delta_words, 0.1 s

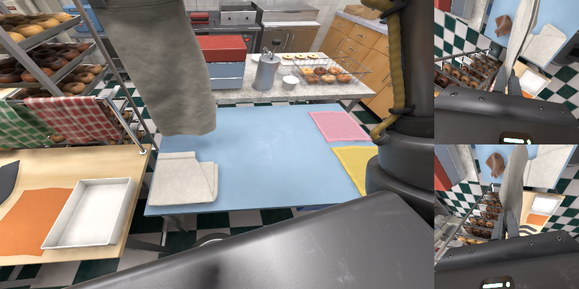R -99 37 473, -34 92 17, 28 28 -92, 6. L -249 45 428, -3 96 28, 28 28 -92, 7. Base. Head -14 52. Camera 1497, 0 78 62, 100 0 0

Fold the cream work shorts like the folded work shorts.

R right 1 tipaway 0 close 1 L right 1 tipaway 0 open 1
